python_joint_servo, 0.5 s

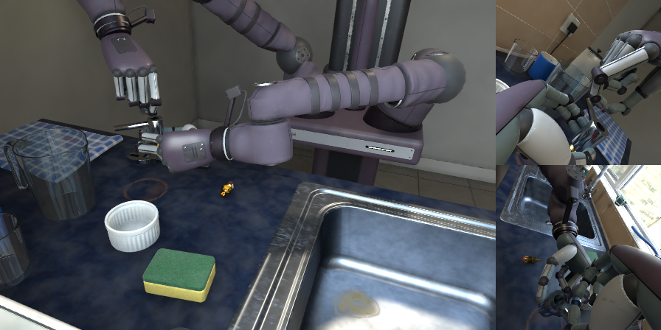R joints 46 37 62 71 -22 70 -55, 649 -340 168, 0 0 -100, 50 87 0, 3, tips 17 27 122, 17 54 122, 7 36 70, -9 34 62, -23 34 55. L joints -1 78 58 61 1 27 4, 635 -327 123, -49 -84 -23, -87 50 1, 24, tips 15 -22 139, 24 -60 141, 6 -61 140, -9 -37 58, -23 -35 52. Torso joints 499. Camera 1180 80 433, -81 -31 -50, -37 93 1
right.servo_j([0.800, 0.641, 1.078, 1.239, -0.384, 1.221, -0.953])
right.gripper.move(0.003)
right.move_thumb(0.017, 0.027, 0.122)
right.move_index(0.017, 0.054, 0.122)
right.move_middle(0.007, 0.036, 0.070)
right.move_ring(-0.009, 0.034, 0.062)
right.move_little(-0.023, 0.034, 0.055)
left.servo_j([-0.017, 1.353, 1.010, 1.067, 0.016, 0.468, 0.071])
left.gripper.move(0.024)
left.move_thumb(0.015, -0.022, 0.139)
left.move_index(0.024, -0.060, 0.141)
left.move_middle(0.006, -0.061, 0.140)
left.move_ring(-0.009, -0.037, 0.058)
left.move_little(-0.023, -0.035, 0.052)
torso.move(0.499)

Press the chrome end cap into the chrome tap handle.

right.servo_j([0.848, 0.598, 1.081, 1.342, -0.344, 1.167, -0.952])
right.gripper.move(0.000)
right.move_thumb(0.016, 0.030, 0.120)
right.move_index(0.018, 0.051, 0.121)
right.move_middle(0.007, 0.036, 0.069)
right.move_little(-0.023, 0.034, 0.056)
left.gripper.move(0.009)
left.move_thumb(0.018, -0.052, 0.130)
left.move_index(0.022, -0.044, 0.134)
left.move_middle(0.006, -0.047, 0.134)
